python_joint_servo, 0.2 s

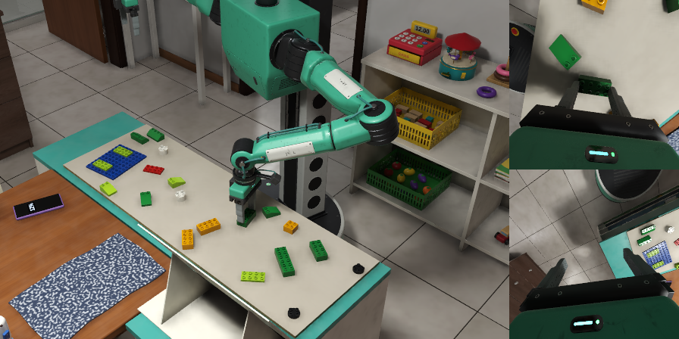R joints 110 77 -82 125 -69 109 -128, 404 -372 325, -1 0 -100, 0 100 0, 110. L joints 104 88 -124 123 79 -74 -22, 401 455 42, -1 0 -100, 85 53 0, 57. Torso joints 565. Base. Camera 1081 1679 1224, -40 -70 -59, -86 51 -1
right.servo_j([1.922, 1.338, -1.438, 2.178, -1.211, 1.910, -2.233])
right.gripper.move(0.110)
left.servo_j([1.822, 1.529, -2.167, 2.144, 1.386, -1.284, -0.376])
left.gripper.move(0.057)
torso.move(0.565)
base.move(0.000, 0.000, 0.000)

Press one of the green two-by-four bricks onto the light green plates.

left.servo_j([1.828, 1.532, -2.160, 2.148, 1.392, -1.296, -0.377])
left.gripper.move(0.047)
